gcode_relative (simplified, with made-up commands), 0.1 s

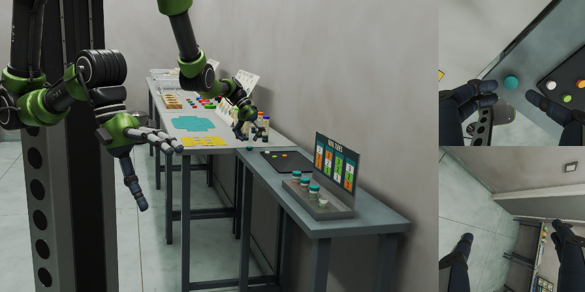R 428 -273 230, 83 -13 -54, 53 -8 84, 126, tips 0 -75 146, 12 74 147, -12 74 147. L 109 740 41, 13 -2 -99, 99 -10 13, 40, tips 0 29 130, 12 -28 131, -12 -28 131. Base. Camera 894 -847 484, -49 83 -26, 86 51 3

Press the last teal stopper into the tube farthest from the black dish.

T2 G91 G1 X0.0 Y0.0 Z0.0 A0.0 B0.0 C0.0 S39.5
